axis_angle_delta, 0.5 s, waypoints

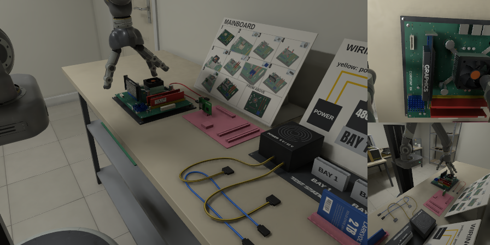R 468 176 102, 4 1 -100, 100 2 4, 152, tips 0 -92 176, 30 124 158, 0 89 178, -30 125 157. Camera 143 -760 434, 44 76 -47, 86 -51 -2

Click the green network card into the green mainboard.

position: 2.0 -2.9 5.7; rotation: -0.05 -0.02 1.00 11.2; gripper: 11.8; thumb: 0.0 1.9 0.0; index: 0.0 0.1 0.0; middle: 0.0 -2.3 0.0; ring: 0.0 0.0 0.0
